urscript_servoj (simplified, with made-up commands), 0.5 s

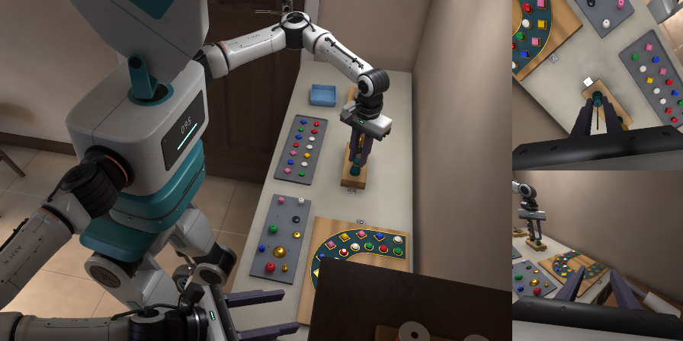R joints 110 101 -117 123 -49 22 -51, 483 -289 180, 73 61 -31, 64 -76 0, 60. L joints 104 47 -104 86 99 -87 104, 521 290 82, 0 0 -100, -92 39 0, 23. Torso joints 321. Base. Camera 590 -728 990, -25 67 -70, 94 35 0
right: servoj([1.9244, 1.7642, -2.0399, 2.1546, -0.8627, 0.3790, -0.8836])
right: rq_move(135)
left: servoj([1.8095, 0.8197, -1.8150, 1.4940, 1.7348, -1.5186, 1.8213])
left: rq_move(209)
set_torso([0.321])
set_base([0.000, 0.000, 0.0000])

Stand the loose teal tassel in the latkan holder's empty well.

right: servoj([1.9243, 1.7634, -2.0400, 2.1543, -0.8628, 0.3785, -0.8833])
left: servoj([1.7883, 0.8213, -1.8186, 1.4984, 1.7217, -1.4965, 1.8248])
left: rq_move(175)
